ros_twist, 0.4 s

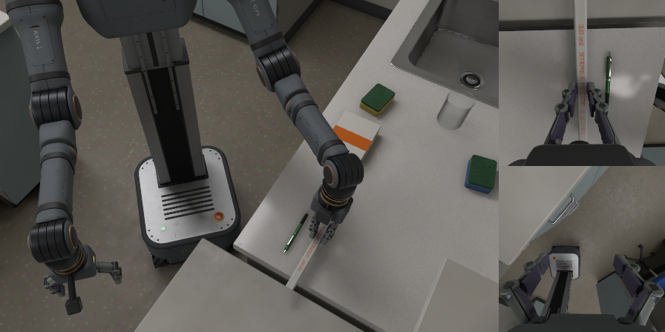R 642 -217 104, 0 0 -100, 0 -100 0, 106. L 621 309 56, 12 -13 -98, -71 -70 1, 19. Camera 1051 37 1079, -54 12 -83, 23 97 0

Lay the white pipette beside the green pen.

right_twist: {linear: {x: 0.000, y: 0.002, z: 0.001}, angular: {x: 0.00, y: 0.00, z: 0.00}}
right_gripper: {position: 0.106}
left_twist: {linear: {x: -0.001, y: 0.000, z: -0.063}, angular: {x: 0.00, y: 0.00, z: 0.00}}
left_gripper: {position: 0.000}
